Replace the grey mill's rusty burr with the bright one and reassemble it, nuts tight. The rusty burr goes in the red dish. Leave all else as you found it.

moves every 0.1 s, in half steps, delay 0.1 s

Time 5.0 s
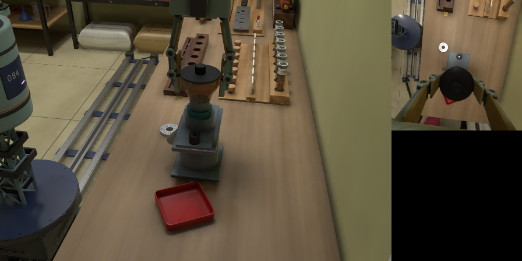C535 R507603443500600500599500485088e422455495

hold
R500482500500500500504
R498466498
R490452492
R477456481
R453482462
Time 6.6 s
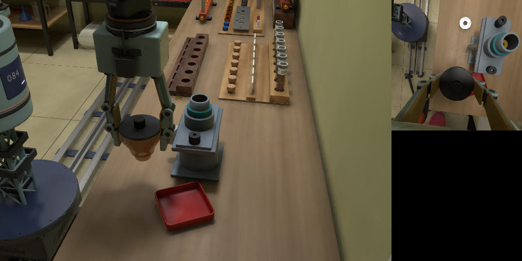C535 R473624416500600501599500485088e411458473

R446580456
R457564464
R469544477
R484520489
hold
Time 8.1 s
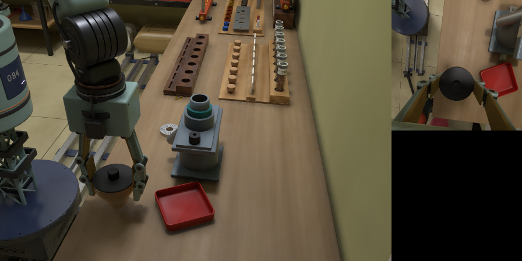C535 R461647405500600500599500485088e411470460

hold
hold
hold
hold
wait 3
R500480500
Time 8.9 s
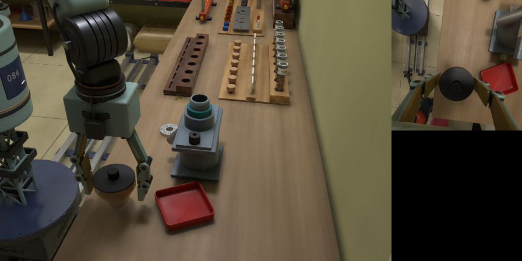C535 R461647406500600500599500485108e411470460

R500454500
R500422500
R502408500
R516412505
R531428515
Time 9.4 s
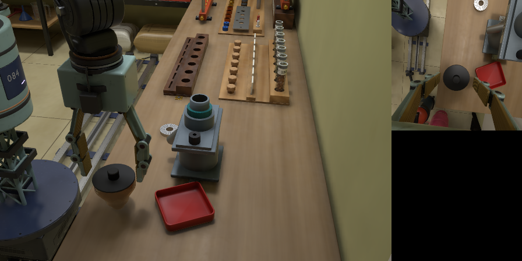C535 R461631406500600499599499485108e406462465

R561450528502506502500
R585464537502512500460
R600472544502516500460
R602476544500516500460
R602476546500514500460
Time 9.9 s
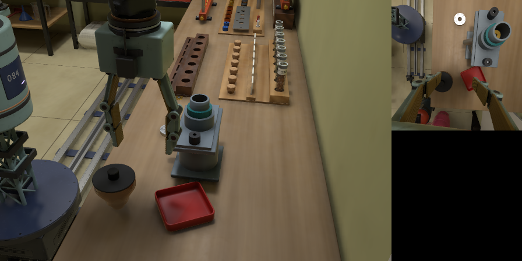C535 R480619414500600500597500476096e411459474

R600478544500514498460
R590488540500514498461
R575498533500516498500
R549518522502516496500
R522532509502514496500
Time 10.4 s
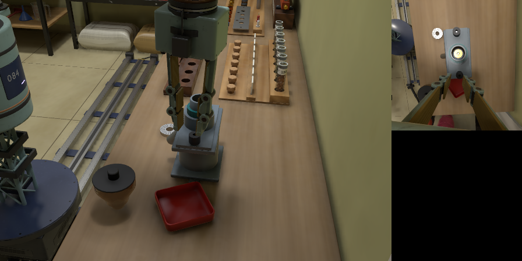C535 R503616424498600499593501463036e424464481

R504536500500508496500
R500528500
R498516500
hold
hold
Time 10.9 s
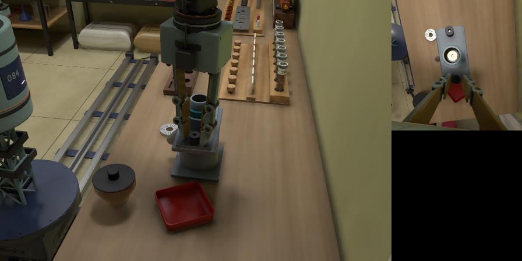C535 R504622424500600500591500458036e427468480

R500500500500500500464
hold
hold
hold
hold
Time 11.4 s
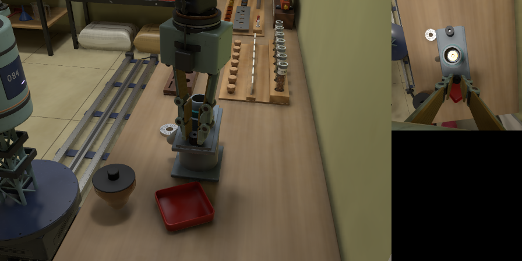C535 R504622424500600500591500458024e427468480

hold
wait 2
R500500500500466500500
R500500500500432500500
R500500500500414500500
R500500500500414500500
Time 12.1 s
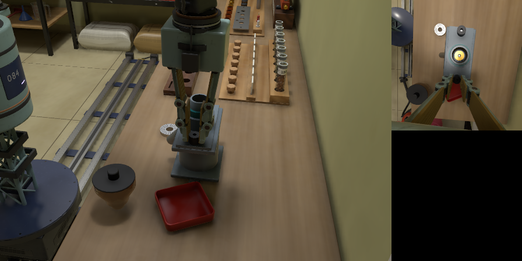C535 R504622424500600500599500488024e427468480

R500500500500414500500
R500500500502416500500
R500500500502416500500
R500500500500416500500
R500500500500414498500
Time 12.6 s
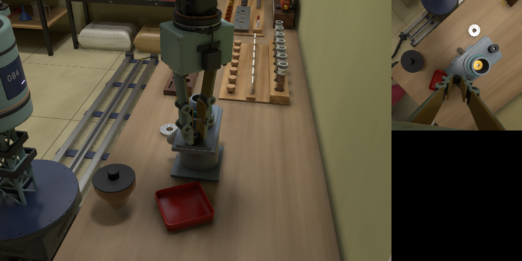C535 R504622424499600500580500560024e427468480

R500500500500414498500
R500500500500416500500
R500500500500416502500
R500500500500414500500
R500500500500414500500
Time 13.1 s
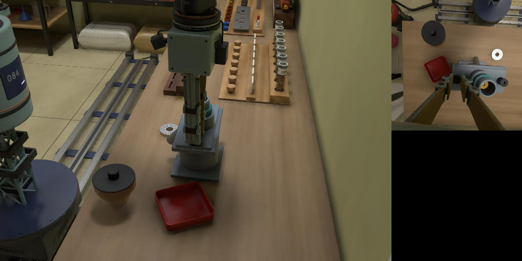C535 R504622424500600500515500599023e427468480

R500500500500416500500
R500500500500416500500
R500500500500414500500
R500500500500414500500
R500500500500414500500
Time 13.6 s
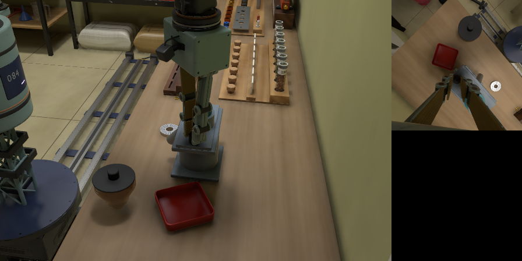C535 R504622425500600500442500581023e427468480

R500500500500416500500
R500500500500416500500
R500500500500416500500
R500500500500414500500
R500500500500414500500
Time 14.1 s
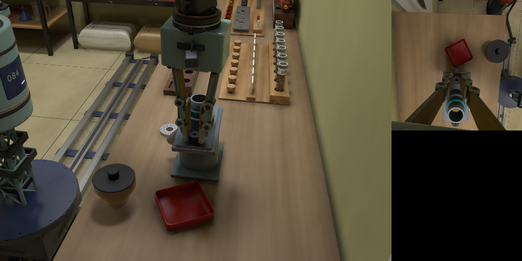C535 R504622425500600500402500518023e427468480

R500500500500416500500
R500500500500416500500
R500500498500416500500
R500500498500420500511
R500500500500448500500
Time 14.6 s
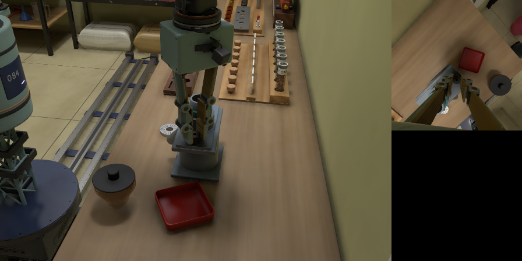C535 R504622425500600500416500445023e427468480

R500500500
hold
hold
hold
R500500500500534500500
R500500500500568500500
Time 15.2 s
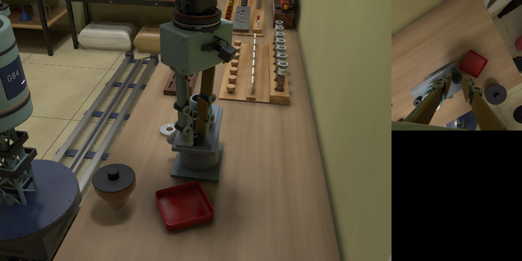C535 R504622424500600500426500433034e427468480

R500500500500586500500
R500500500500586500500
R500500500500586500500
R500500500500584500500
R500500500500584500500
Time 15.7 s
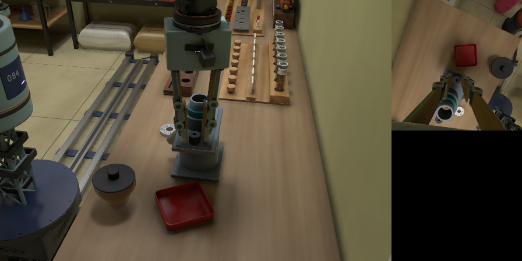C535 R504622424500600500400500496034e427468480

R500500500500586500500
R500500500500586500500
R500500500500584500500
R500500500500584500500
R500500500500586500500
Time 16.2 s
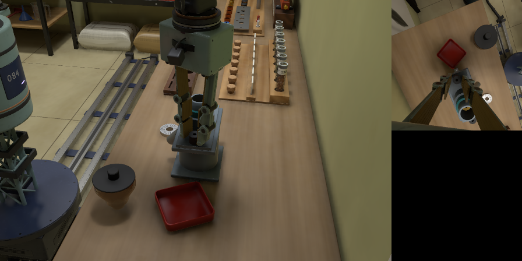C535 R504622424500600500426500567034e427468480

R500500500500586500500
R500500500500584500500
R500500500500584500500
R500500500500586500500
R500500500500586500500
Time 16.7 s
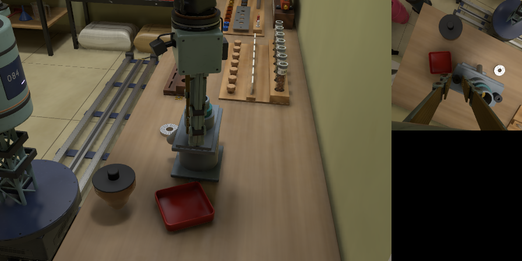C535 R504622424500600500493500600034e426468480

R500500500500584500500
R500500500500584502500
R500500500500586502500
R500502500500586500500
R500500500500584500500
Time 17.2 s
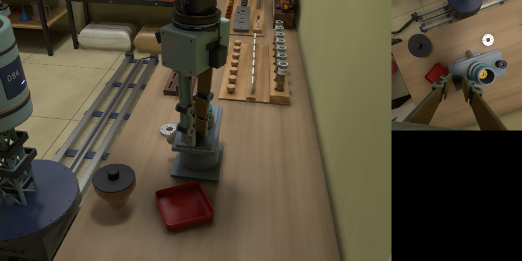C535 R504622424500600500565500576034e427468480

R500500500500584500500
R502500500500586500500
R500500500500586500500
R500500500500584500500
R500500500500584500500
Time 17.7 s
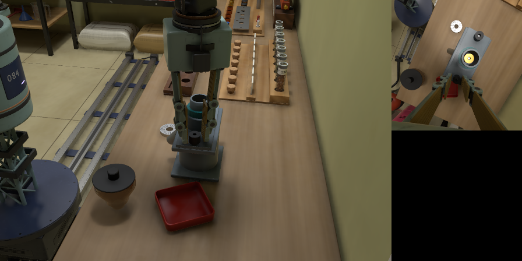C535 R504622424500600500600500509034e427468480

R500500500500584500500
R500500500500586500500
R500500500500586500500
R500500500500584500500
R500500500500584500500
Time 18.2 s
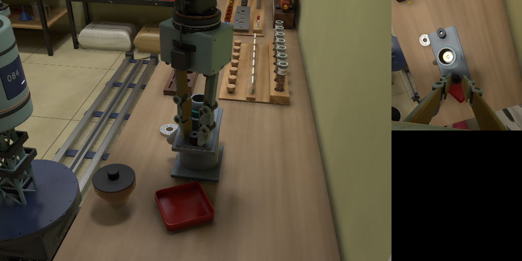C535 R504622424500600500578500437034e427468480

R500500500500584500500
R500500500500584500500
R500500500500586500500
R500500500500586500500
R500500500500584500500
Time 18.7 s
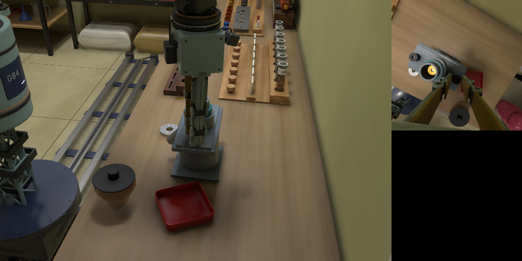C535 R504622424500600500512500401034e427468480

R500500500500578500500
R500500500500550500500
R500500500500520500500
hold
R500500500500500500466
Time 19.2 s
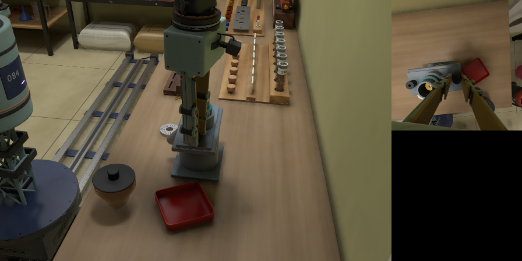C535 R504622424500600500460500408034e427468480

hold
R500498500
hold
hold
hold
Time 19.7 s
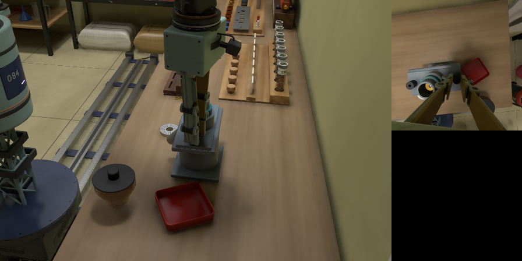C535 R504622424500600500460500409024e427468480

hold
hold
R500498500500464500500
R500498500500430500500
R500498500500416500500
R500498500498416500500
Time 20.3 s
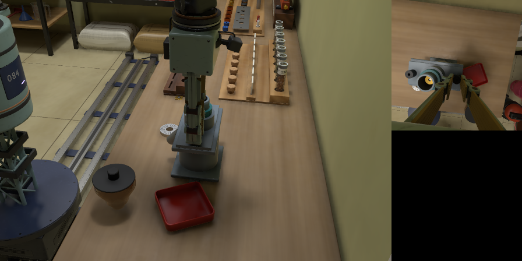C535 R504622424500600500490500400024e427468480

R500498500498416500500
R500498500500414500500
R500498500500414500500
R500498500500414500500
R500500500500416500500
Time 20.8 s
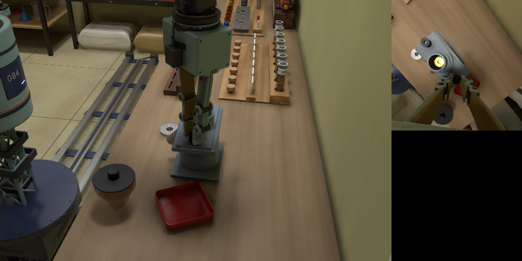C535 R504622425500600500562500422024e427468480

R500500500500416500500
R500500500500416500500
R500500498500414500500
R500500498500414500500
R500500498500414500500
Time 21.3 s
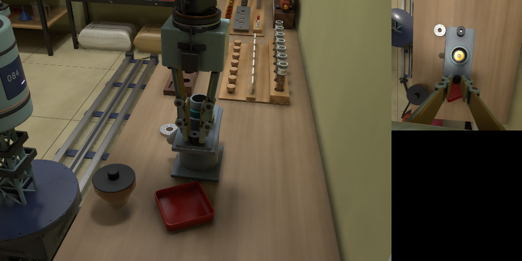C535 R504622425500600500599500487024e427468480

R500500500500416500500
R500500500500416500500
R500500500500414500500
R500500498500414500500
R500500498500414500500
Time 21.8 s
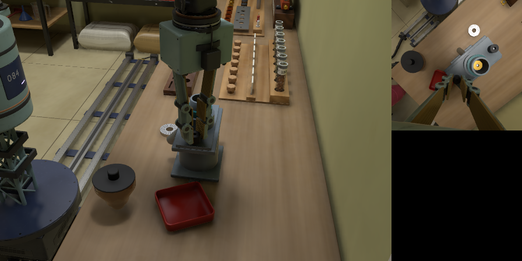C535 R504622425500600500580500560024e427468480

R500500498500416498500
R502500500500416498500
R502500500500414500500
R502500500500414500500
R500500500500416500500
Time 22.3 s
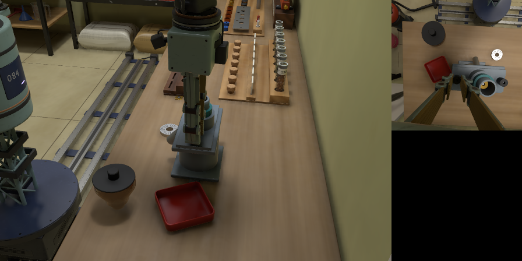C535 R504622424500600500515500599024e427468480

R500500500500416498500
R500500500500414500500
R500500500500414500500
R502500500500414500500
R500500500500416500500
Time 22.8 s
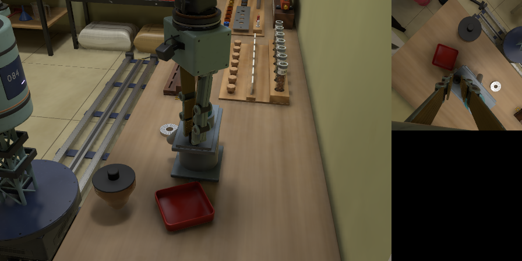C535 R504622424500600500442500582024e427468480

R500500500500416500500
R500500500500414500500
R500500500500414500500
R500500500500414500500
R500500500500416500500
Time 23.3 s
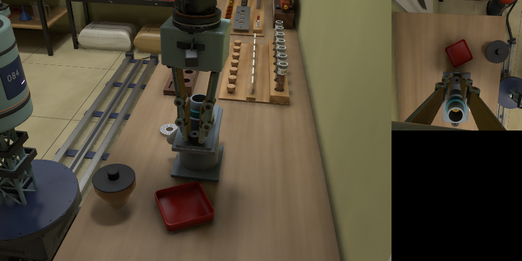C535 R504622424500600500402500518024e427468480

R500500500500416500500
R500500500500416500500
R500500500502414500500
R500500500502420500510
R500500500500450500500
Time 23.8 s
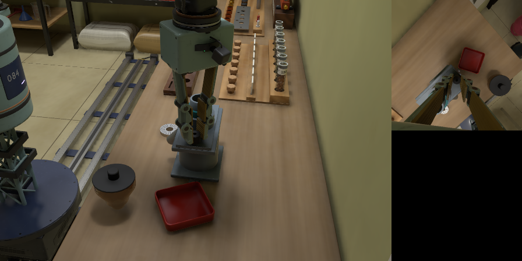C535 R504622424500600500417500445024e427468480

R500500500500480500500
hold
hold
hold
R500500500498536500500
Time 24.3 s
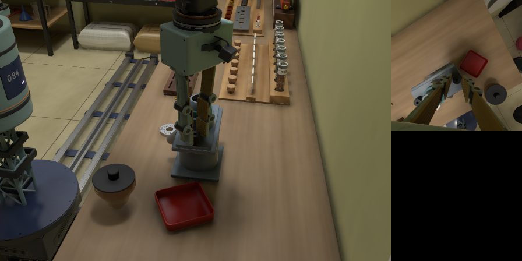C535 R504622424500600500426500433034e427468480

R500502500498570500500
R500500502500584500500
R500500500500584500500
R500500500500586500500
R500500500500586500500
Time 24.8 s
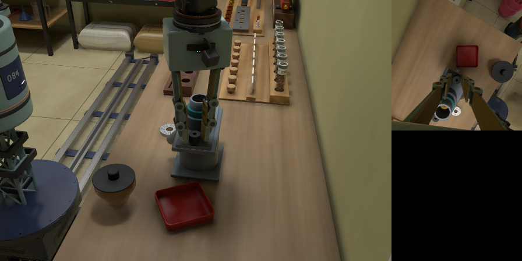C535 R504622424500600500401500488034e427468480

R500500500500586500500
R500500500500584500500
R500500500500584500500
R500500500500586500500
R500500500500586500500
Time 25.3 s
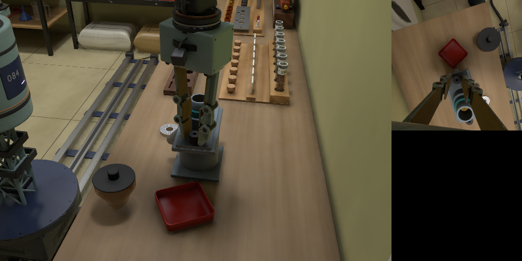C535 R504622424500600500421500561034e427468480

R500500500500584500500
R500500500500584500500
R500500500500584500500
R500500500500586500500
R500500500500586500500
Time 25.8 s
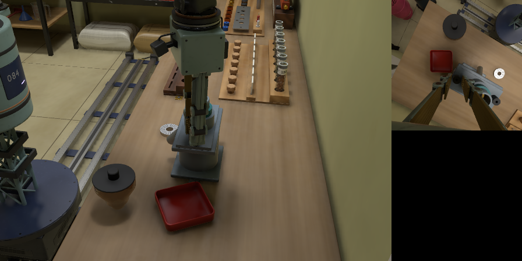C535 R504622424500600500485500599034e426468480

R500500500500586500500
R500500500500584500500
R500500500500584500500
R500500500500584500500
R500500500500586500500
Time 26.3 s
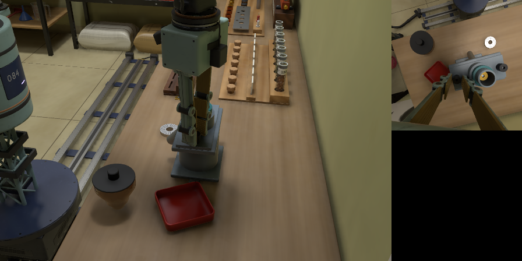C535 R504622424500600500559500581034e426468480

R500500500500586500500
R500500500500584500500
R500500500500584500500
R500500500500586500500
R500500500500586500500
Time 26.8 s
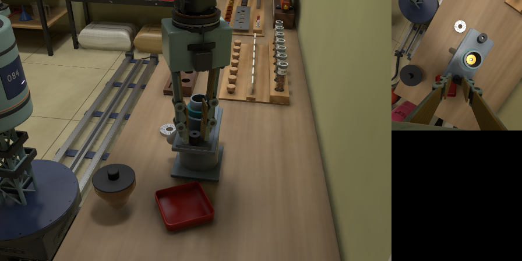C535 R504622424500600500599500517034e426468480

R500500500500584500500
R500500500500584500500
R500500500500586500500
R500500500500586500500
R500500500500584500500
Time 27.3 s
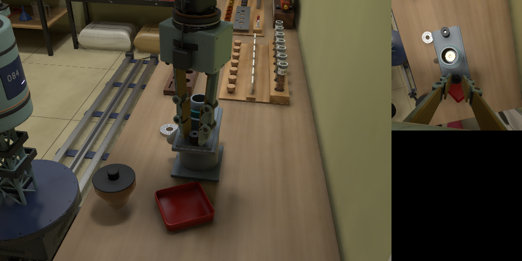C535 R504622424500600500582500443034e427468480

R500500500500584500500
R500500500500586500500
R500500500500586500500
R500500500500584500500
R500500500500584500500
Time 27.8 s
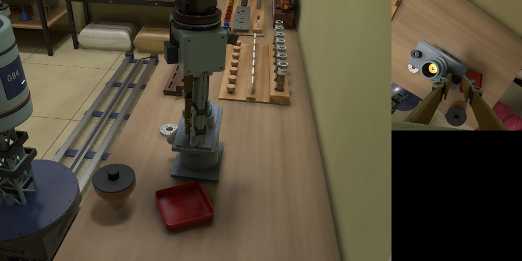C535 R504622424500600500520500402034e427468480

R500500500500584500500
R500500500500580500466
R500498500500552500500
R500498500
hold
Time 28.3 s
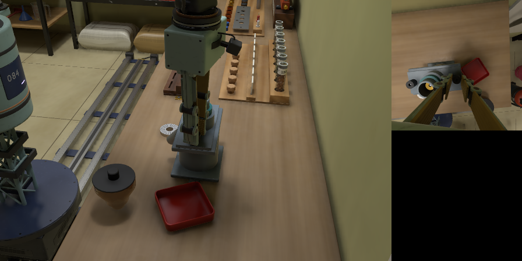C535 R504622424500600500460500408026e427468480

hold
hold
hold
R500498500500466500500
R500498500500432500500
R500498500500416500500
